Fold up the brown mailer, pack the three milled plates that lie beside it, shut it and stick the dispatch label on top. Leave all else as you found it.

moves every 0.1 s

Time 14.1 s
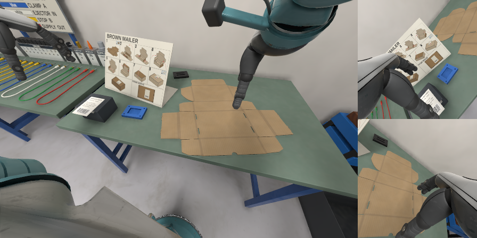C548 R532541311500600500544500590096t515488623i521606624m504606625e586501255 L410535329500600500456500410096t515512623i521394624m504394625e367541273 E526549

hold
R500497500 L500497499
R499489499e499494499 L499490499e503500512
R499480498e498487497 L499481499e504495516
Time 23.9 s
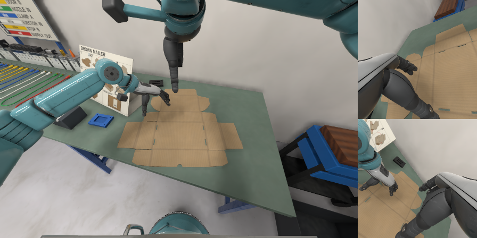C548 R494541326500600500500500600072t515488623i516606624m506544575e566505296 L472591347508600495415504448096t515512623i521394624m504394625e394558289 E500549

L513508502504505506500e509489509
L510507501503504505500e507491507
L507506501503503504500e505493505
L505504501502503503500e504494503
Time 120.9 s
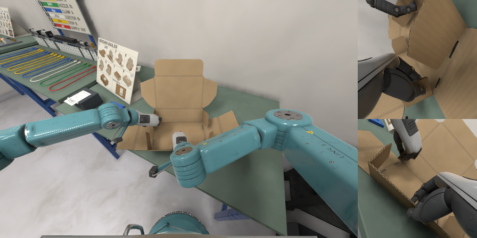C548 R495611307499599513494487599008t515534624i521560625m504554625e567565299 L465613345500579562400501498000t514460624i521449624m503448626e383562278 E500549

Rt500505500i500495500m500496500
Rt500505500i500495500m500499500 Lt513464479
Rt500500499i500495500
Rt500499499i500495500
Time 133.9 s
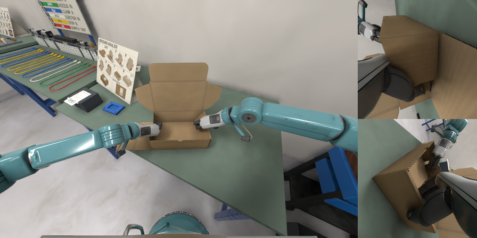C548 R526612337498588547400500497024t515530623i521570625m504567624e610555279 L466617341499564577400501498000t514460624i521448624m502449625e381573269 E500549

Rt501508498i500493498
Rt501509498i500493499
Rt501510498i499493499m500497500
Rt501511497i499493499m500497499
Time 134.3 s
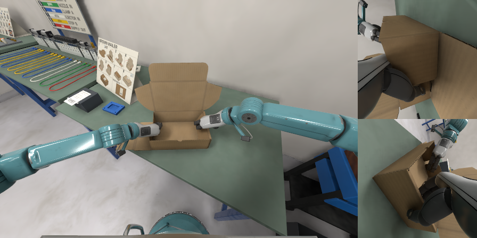C548 R526612337498588547400500497019t516532623i521567625m504565624e610555279 L466617341499564577400501498000t514460624i521448624m502449625e381573269 E500549

R500501500502500500500t501512496i499492498m500495499
R502503500505500500500t501514496i500492498
R503504499508500500500t501514496i500492498m500496499
R503504499511500500500t502514496i500492498m500495499
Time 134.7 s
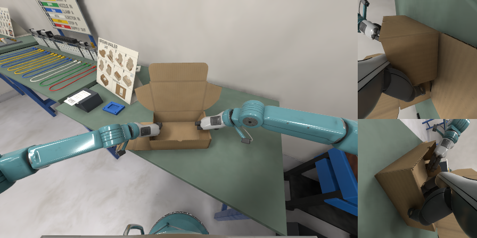C548 R527612337498585553400500497015t515534623i521565624m504563625e611556277 L466617342499564577400501498000t514460624i521448624m502449625e381573270 E500549

R502505499512500500500t502515495i500490497m500494498
R502506499512501500500t502516494i500489497m500493497
R502507499510501500500t502517494i500488497m501492497
R501509501
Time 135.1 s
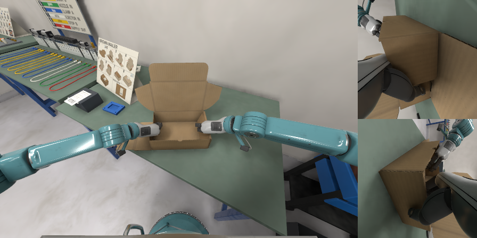C548 R527612337498575566400499498014t515535623i521565624m504563625e613561273 L466617342499563577400501498000t514460624i521448624m502449625e381573270 E500549

R501510502501500499500t503519493i499487496
hold
Rt504521492i500486496m500492497
Rt505522491
hold
Rt505524490i500485495m500491496
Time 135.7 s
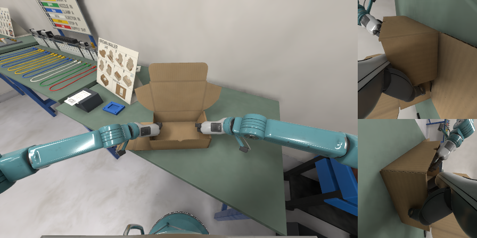C548 R527612337497574568400499497013t514534623i521564624m503562624e613562273 L466617342499563577400501498000t514460624i521448624m502449625e381573270 E500549

hold
Rt505526489i499484495
hold
R502508501t506528488i499483495m501490496
R502503501t506529487i500482494
R501498501
R501498501t506530486i500480493m501489495
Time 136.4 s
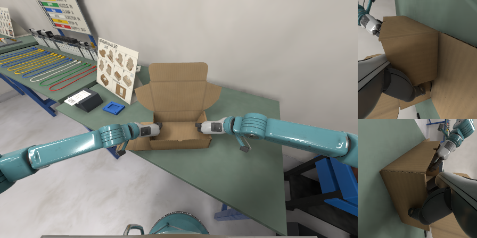C548 R527612337498575567400500497013t515535623i521565625m504562625e613561273 L466617341499564577400501498000t514460624i521448624m502449625e381573269 E500549

hold
Rt504525489i500484495m501491496
Rt504521491i500486496
Rm500492496
hold
Lt506465481i498521488m503514492
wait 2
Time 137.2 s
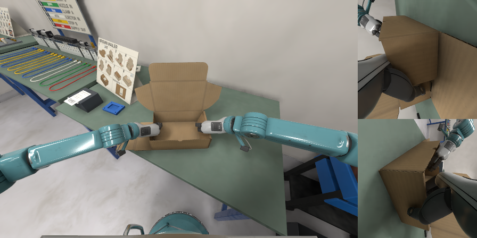C548 R527612337498575567400500497013t516535623i522565625m504562624e613561273 L466617342499563577400501498000t514460624i521448624m503449625e381573269 E500549

hold
hold
hold
hold
Rt503525489i499483494m501491496
Rt503528487i499481493m501489496
Rt503527487m501490495
Rt503524490i498484495m500491496
Rt502521491i498486495m500492496
hold
Rt503523490i499485495
Rt503524489m501491496
Rt502521491i499486496m500492497
Rt503525489i499484495m500491496
Rt502521491i500486496m500492497
Rt503525489i500484494m501491496
Rt504528486i500481493m501489495
Rt503522490i499486495m501491496
Rt502521491m500492496
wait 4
R501500501
hold
hold
Rm501492497
Rt502523490i500485495m501491496
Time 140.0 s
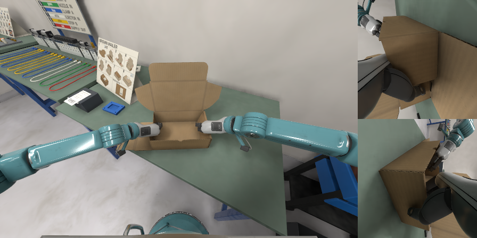C548 R527612337498574567400500497013t516535623i521565625m504562624e613561273 L466617342499563577400501498000t514460624i521448624m503449625e381573269 E500549

Rt503526488i500483494m501490496
R499501501t501514495i500491498m500495498
R497502501500499500500t499500500i499500500m499500500
R496504501t500499500i499501500m500501500
R497507501t500499500i499502500m500502500
R498510500t500500499i500503500m500503500
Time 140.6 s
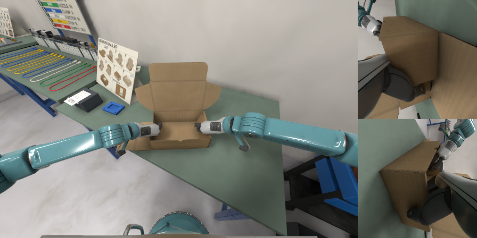C548 R526613337498574567400500497018t515531624i520566625m504563624e612562273 L466617342499563577400501498000t514460624i521448624m503449625e381573270 E500549

R499511500t501500499i500502500m500503500
R499508500i500502500
Rm500502500
Rm500501500
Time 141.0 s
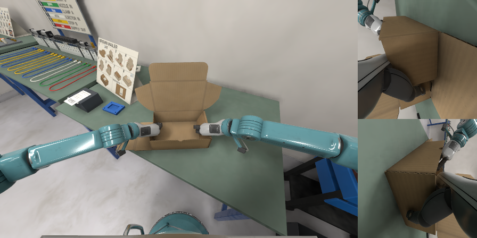C548 R526616337497574567400500497024t515529623i520570625m504567624e612563273 L466617342499563577400501498000t514460624i521448624m503449625e381573269 E500549

hold
Rt500500501i501498500m500501501
Rt501507499i501493499m500498500
R501501500500500501500t502519494i500486496m500494498
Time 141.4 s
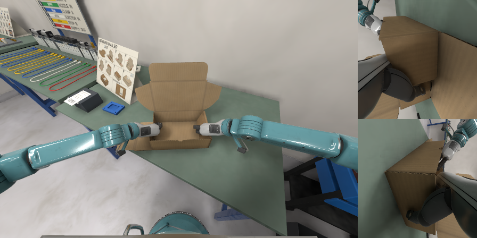C548 R526616337497574567400500497022t515530624i521568625m504566625e612563273 L466617342499563577400501498000t514460624i521448624m503449625e381573269 E500549

R503500501500500502500t504532487i499479493m501489496
R504500501500500503500t504532485i499479492
R504500501500500503500t504531486i500477492m500489497
R503500500500500503500i500477492m500488496
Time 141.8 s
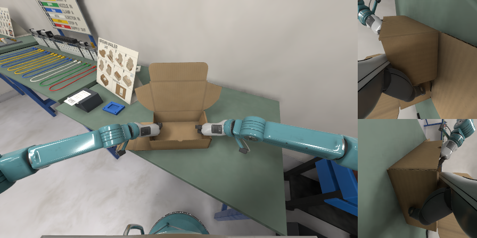C548 R527616337494574567400496496010t516537622i522563624m504562624e613563272 L466617342499563577400501498000t514460624i521448624m503449625e381573269 E500549

R503499500500500503500t504528486
R502499500500500503500t503527487m501490496
R502499501500500502500
R501499501500500503500i498483493m500489496
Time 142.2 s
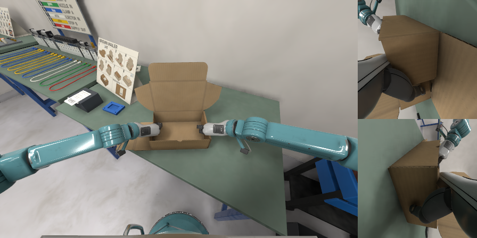C548 R528616337492574567400492497003t516541621i522559623m505561624e614562270 L466617341499563577400501498000t514460624i521448624m503449625e381573269 E500549

R501500501500500503500t503523489i498483494
R500500500t502517493i499488496m500491497
Rt503516493i499489496
Rt503517493
Rt503519492i499487495m500489496
hold
Rt504523490i500485494m500488495
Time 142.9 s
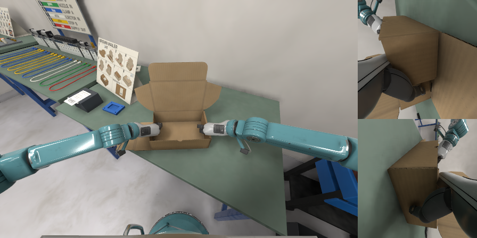C548 R528616337490574566401490497004t515540622i521558624m504560625e614562270 L466617342499563577400501498000t514460624i521448624m503449625e381573269 E500549

Rt504526487i499483493m501487494
R500501501500500499500t505529484i499481491m501486493
R499503501500500498500t505530484m501485493
R499504501500500496500
R498506500500500495500t503527487i496483493m500487494
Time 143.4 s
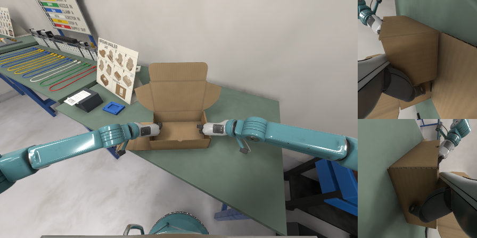C548 R528616338492574567400493497003t516540622i525557624m504559624e614562271 L466617342499563577400501498000t514460624i521448624m503449625e381573270 E500549

R498509500500500495500t504530484i495481491m500486493
R498510501500500495500i496481492
R498510502499500496500t506531484i500482492
Rt506531484i502480491m502489495
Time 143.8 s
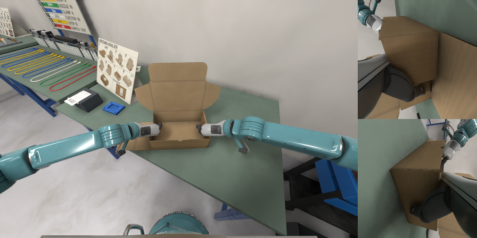C548 R528617338497574568400499496003t514540622i520557624m502558624e612563273 L466617342499563577400501498000t514460624i521448624m503449625e381573270 E500549

hold
hold
R499513501t504528486i494484493m501490496
R499515500t504526488i493487494m501492497
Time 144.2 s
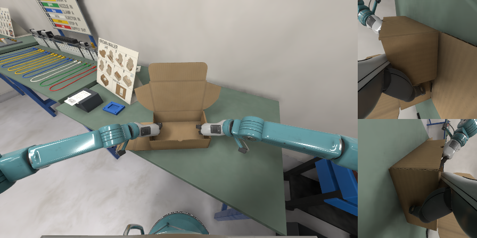C548 R527617338497574568400499497003t514539623i525557624m504558624e612564273 L466617342499563577400501498000t514460624i521448624m503449625e381573270 E500549

R499517500t504524489
R499517501t505522491i498487495m501493497
R499517502t506522491i500488495
Rt506522491i500489496
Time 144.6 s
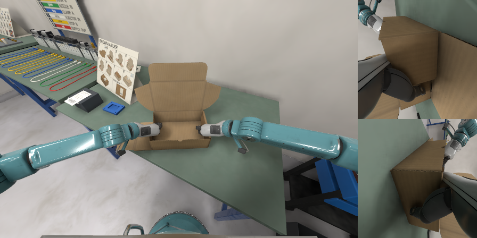C548 R527618338497574567400499497003t512538623i521556623m504557624e612564273 L465617342499563577400501498000t514460624i521448624m503449625e381573270 E500549

Rt506522491i500490496
Rm500495498
Rt506521492
hold
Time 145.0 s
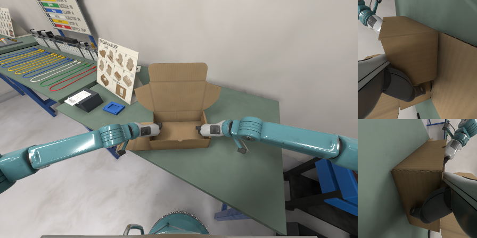C548 R527618338497575566400499497004t511537623i521556623m504557624e612564273 L466617342499563577400501498000t514460624i521448624m503449625e381573270 E500549

hold
Rt503511496i499496498m500498499
R501516502t500501500i500501500m500501500
R501516502t500499500
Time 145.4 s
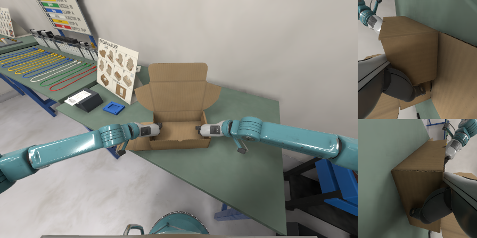C548 R527619338497575566400499497006t511535623i521556623m504557624e612564273 L466617342499564577400501498000t514460624i521448624m503449625e381573270 E500549

Ri501501500m500501500
Ri500501500m500501500
Ri500499500
Rt501503499i500498500
R503514501t502504499 Lt506466482i498520489
R503516501
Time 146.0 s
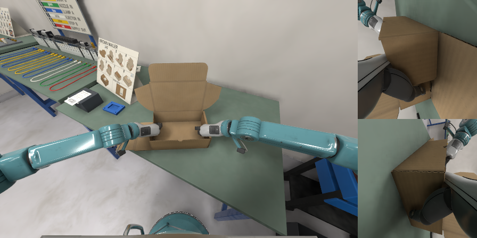C548 R527619338497576565400499497008t510533624i521555623m504558624e611564274 L466617342499564577400501498000t514460624i521448624m503449625e382573270 E500549

Rt502505499
R503516502
R503516502t502506498
Rt503507498
hold
R504514501t503504498i500503500m500503500
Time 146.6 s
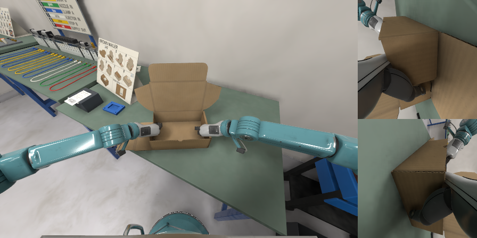C548 R527619338498577564400500497008t510533623i521555623m504558624e611564274 L466617342499563577400501498000t514460624i522448624m503449625e382573270 E500549

R504506501t505496500i500511502m500510501
R504499502t506494500i500512502m500510501
R503497502t505493501i500509502m500507501
R502496501t501494501i500505501
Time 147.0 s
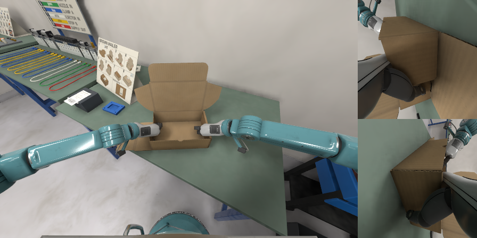C548 R527618338499576565400501497024t516528623i521567625m504568625e612563273 L466617341499564577400501498000t514460624i522448624m503449625e381573269 E500549

R500487499t499496501
R500474499
R500467498
R500466498
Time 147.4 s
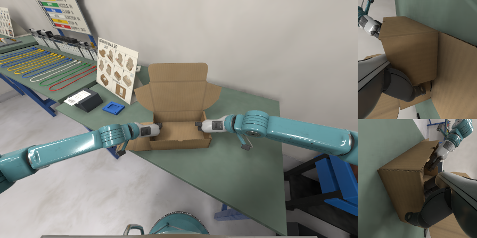C548 R527609337498575567400500497030t515524624i521569626m504569625e614559273 L466617341499564577400501498000t514460624i522448624m503449625e381573269 E500549

R500466498
R500468498e504482502
R500480499e502487502
hold
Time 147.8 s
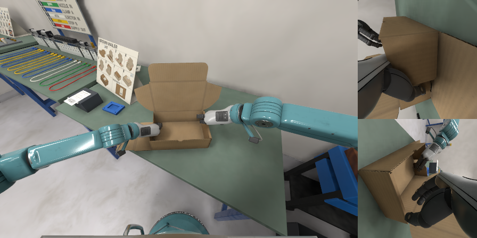C548 R528596336498574567400500496030t515524624i521569626m504569625e615552273 L466617341499564577400501498000t514460624i522448624m503449625e381573269 E500549

hold
hold
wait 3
R499501501
hold
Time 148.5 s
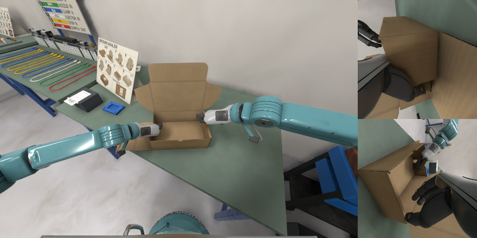C548 R527596336497575567400500496030t515524624i521569626m504569625e615553273 L466617341499564577400501498000t514460624i522448624m503449625e381573269 E500549

hold
hold
R493500501494504501500t500495500i500506500m500506500 Lt503482493i499510496m501507497
R486500501488508502500t500490500i500511500m500511500 Lt500499500i500501500m500501500
R482499502485509503500t500490500m500510500 Lt500501500i500499500m500499500
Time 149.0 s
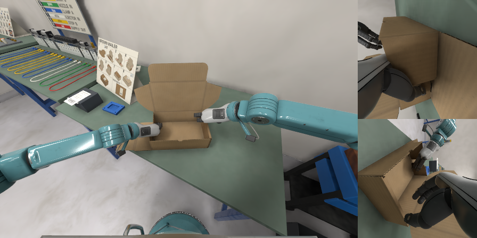C548 R524596336500580560400498502040t515520624i521574626m504574625e612553277 L466617341499564577400501498000t514461624i522447625m503448625e381573269 E500549

R482499502485509503500 L499500501t500501500i500499500m500498500
R482499503485510503500 L499487499t500501499i500498499m500498499
R482499503485510503500 L500472496t500502499i500497499m500497499
R482499502485510503500 L500463495t500508500i500491500m500490500
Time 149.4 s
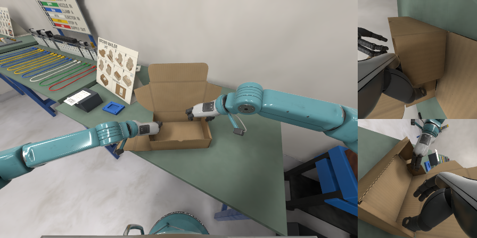C548 R517596336503591541402496517051t515513624i521580626m504580625e604553285 L466612340499564577400501498003t514464624i522445624m503446624e380570270 E500549

R483499502485509503500 L500462495t501513500i499485501m500485500
R483499502486509504500 L499462495499500500500i499489501
R483500502486510504500 L499465494496500499500t501506501i499494501m501493501
R483501502485510503500 L497474492491500496500m501498501
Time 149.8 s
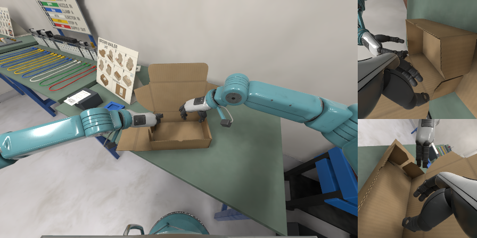C548 R510596336503598520405496532051t515513624i521580626m504580625e596554291 L465596338499566575400501498029t515476624i521432625m503431625e377562271 E500549

R483502503485509503500 L495483491486500493500i500499500
R486510502488507503500 L493489492484501492500t500499500
R490520501491506502500 L491491492483501493500
R495528501e493511500 L486496490483501493500
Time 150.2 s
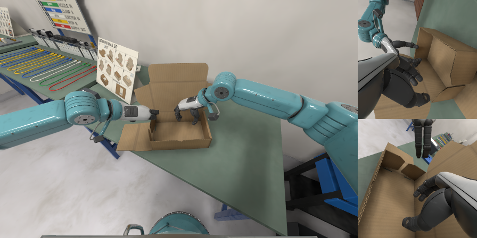C548 R504601337500600501409500542051t515513624i521580626m504580625e590556294 L463590333507580559401511498030t515476625i521431625m504431625e374554270 E500549

R498531501e497512498 L479501488483502492500
R500533500e498514496 L469507487483503492500
R500533500e498515496 L462512486483503492500
R500531499500500500500 L459514485483503492500
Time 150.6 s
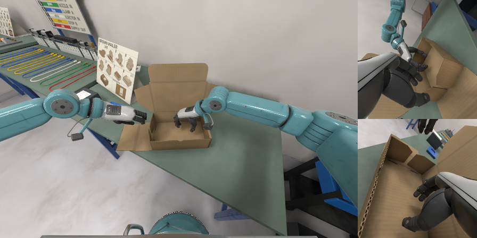C548 R503614337500600500410500543051t515513624i521580626m504580625e588562293 L451593327518591538402521497030t515476625i521431625m504431625e368550261 E500549

R500528499 L462514486485504492500
R500522500 L477508491491503494500
R500517500 L492503497496501498500
R502517500i499502500
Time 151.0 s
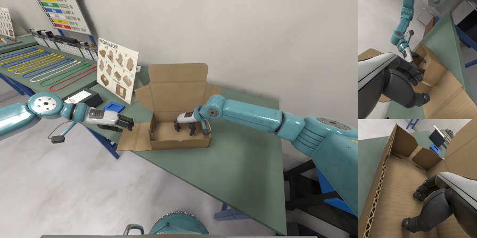C548 R502621338499600500410499543052t515511624i521577625m504580625e587565293 L441597323527593524404529497030t515476625i521431625m504431625e365551256 E500549

Rt500502500i499504500
Rt500503500
Rt500504501i499505501
Ri499506501m500501501
Rt500505501
Ri500507500
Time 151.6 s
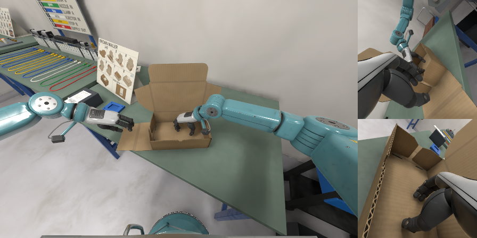C548 R502621338500600500410500543052t515511624i521578625m504580625e586565293 L441597323527593524404528497030t515476625i521431625m504431625e365551256 E500549

Rt500505500i500507500 L500500502
Ri500507500
R503517499t499506500i500505500 L499500502
Rm500501501
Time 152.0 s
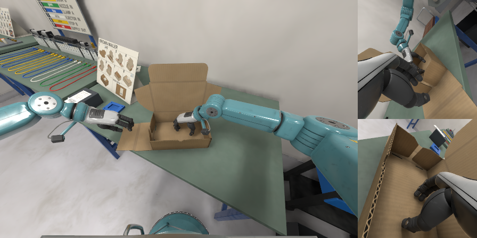C548 R502621338500600500410500543055t515511624i521582625m504580625e586565293 L441597323527593524404528497030t515476625i521431625m504431625e365551256 E500549

Rt499507500
Rt500506500i500498500m500499500
Rt500510499i500494500m500497500 Lt500501500i500498501
Rt500515499i500490500m500496500 Lt500509501i499489502m500509494
Lt500522501i497476501m501522477
Lt500530499i495473499m501523462
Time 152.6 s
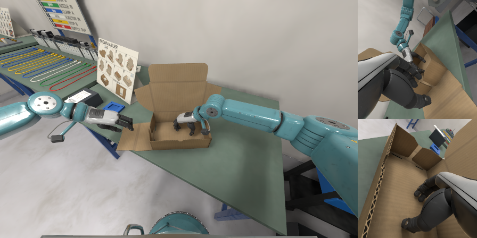C548 R502621338500600500410500543053t515511624i521582625m504577625e586565293 L440597323527593524404528497039t515485626i520419627m504443616e365551256 E500549

Ri500490499 Lt500527497i495476496m502513463
Lt500517497m501502476
Lm500501490
Lm500501494
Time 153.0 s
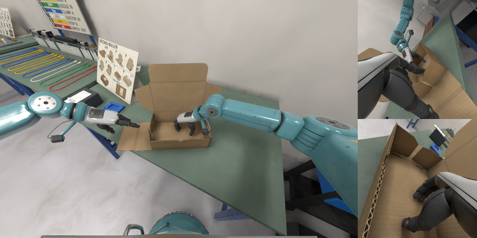C548 R502621338500600500410500543048t515512624i521575625m504577625e586565293 L440597323527593524404528497072t515512623i515395624m506455578e365551256 E500549

hold
Rt500513499i500498500
Rt500510499i500501500m500501500
Rt500508499i500502500
Rt500506500i500503501m500502501
Rt500505500i500503501m500502501
Rt500504500i500504501
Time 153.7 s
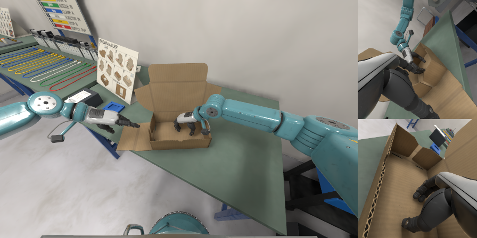C548 R502621338500600500410500543049t516512624i521574625m504577625e586565293 L440597323527593524404528497072t515512623i515395623m506456575e365551256 E500549

L496506500498501497500t500495501i500512502
Rm500503501 L487517498495503492500t500490501i500517499
Rt500503501i500505501 L479525496493504488500t500487501i500516495
L476528495492504487500t500488499i500513487
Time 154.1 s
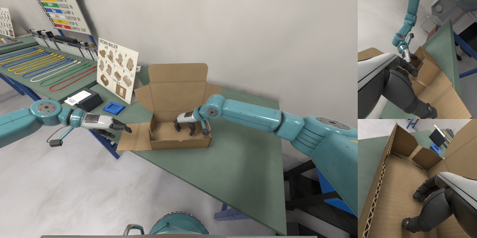C548 R503621338500600500410500543049t516512624i521574625m504577625e587565293 L435604321539591516408540498051t515501624i515414621m506456575e365553254 E500549

L476528495492504486500t500489493i501512485
L477529495492504486500t500487485i501510489
L481524496493503489500t500489484i500503495
L490513499t500490489i500502499
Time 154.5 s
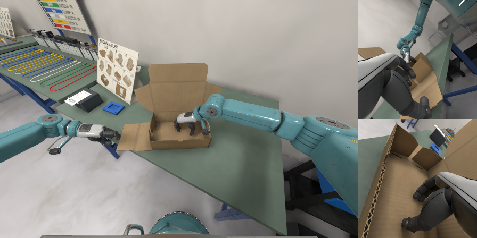C548 R503621338500600500410500543049t516512624i521574625m504577625e586565293 L427613318555583504417555498029t516485609i516425607m506456575e368561255 E500549

L498504501t499500501i500503500
Lt500494502i502510497m500500497
Lt501498498i500502500m501500500
Lt501499496
